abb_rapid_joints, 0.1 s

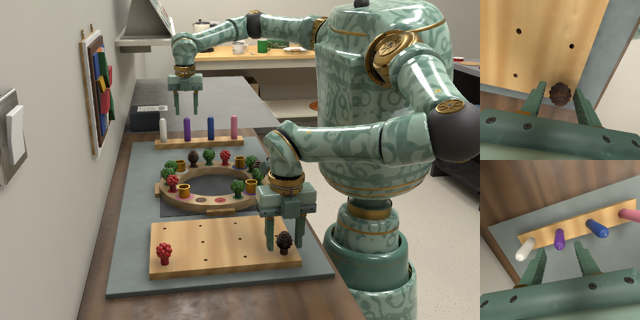R joints 105 61 -106 94 -116 95 99, 502 -374 136, 0 0 -100, -100 8 0, 48. L joints 55 80 -69 126 98 -92 -14, 347 357 54, 0 0 -100, -100 -2 0, 48. Torso joints 307. Base. Camera 564 1165 557, -14 -92 -36, -99 15 0
T_ROB_R: MoveAbsJ [105.0,61.1,-106.5,94.2,-116.0,94.6,98.7], vmax, fine, tool0;
T_ROB_R: g_MoveTo 48.3;
T_ROB_L: MoveAbsJ [55.2,79.9,-69.3,126.5,98.4,-91.6,-14.1], vmax, fine, tool0;
T_ROB_L: g_MoveTo 48.1;
Set_torso [307.2];
Set_base [0.0,0.0,0.0];

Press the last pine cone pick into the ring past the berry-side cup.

T_ROB_L: MoveAbsJ [54.7,79.6,-69.6,126.2,97.4,-91.0,-14.2], vmax, fine, tool0;
Set_base [-0.1,-0.1,0.0];
